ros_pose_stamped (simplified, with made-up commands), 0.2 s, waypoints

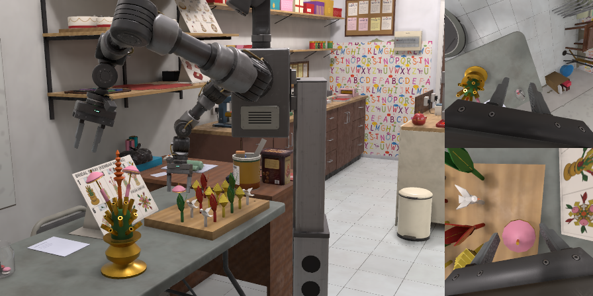R 458 -513 130, 4 24 -97, 99 -16 0, 83. L 535 344 496, 28 16 -95, 81 50 32, 41. Base. Camera -47 1760 769, 13 -97 -19, -99 -13 -2
right_pose: {position: {x: 0.4580, y: -0.5135, z: 0.1299}, orientation: {x: -0.757, y: -0.642, z: -0.093, w: 0.080}}
right_gripper: {position: 0.0833}
left_pose: {position: {x: 0.5348, y: 0.3439, z: 0.4959}, orientation: {x: 0.481, y: 0.862, z: 0.140, w: 0.082}}
left_gripper: {position: 0.0409}
base: {forward: 0.0000, left: 0.0000, turn_left: 0.000}

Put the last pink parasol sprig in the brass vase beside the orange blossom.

right_pose: {position: {x: 0.4581, y: -0.5135, z: 0.1238}, orientation: {x: -0.757, y: -0.641, z: -0.093, w: 0.078}}
left_pose: {position: {x: 0.5345, y: 0.3443, z: 0.4958}, orientation: {x: 0.481, y: 0.862, z: 0.140, w: 0.082}}
